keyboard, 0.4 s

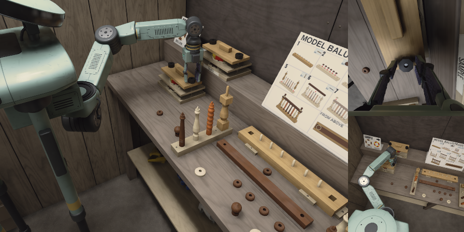R 83 645 1137, 0 100 0, 96 0 29, 44. Base. Camera 763, 0 61 79, 100 0 0

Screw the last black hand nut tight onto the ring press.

> q2 x44
